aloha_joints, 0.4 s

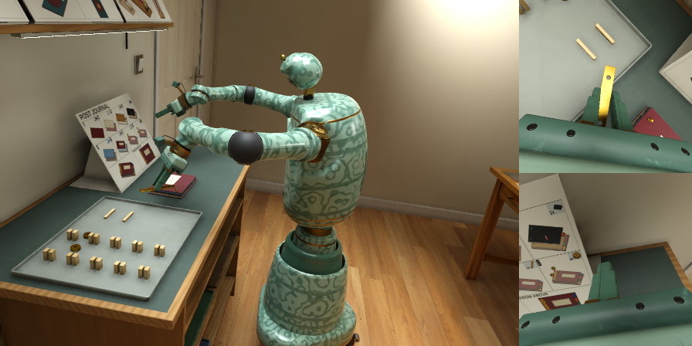R joints 106 38 -89 90 -158 71 46, 743 -199 175, 85 0 -53, -1 -100 -1, 0. L joints 118 56 -108 112 -145 95 61, 582 325 84, 46 26 -85, 50 -86 1, 17. Torso joints 223. Base. Camera 222 1498 632, 3 -93 -37, -99 -7 11
[2.061, 0.980, -1.888, 1.952, -2.534, 1.657, 1.070, 0.15, 1.852, 0.655, -1.559, 1.567, -2.760, 1.241, 0.810, 0.00, 0.223, 0.000, 0.000, 0.000]

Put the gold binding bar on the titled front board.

[2.034, 0.961, -1.847, 2.028, -2.508, 1.531, 0.957, 0.00, 1.851, 0.655, -1.559, 1.568, -2.761, 1.240, 0.811, 0.00, 0.223, 0.000, 0.000, 0.000]
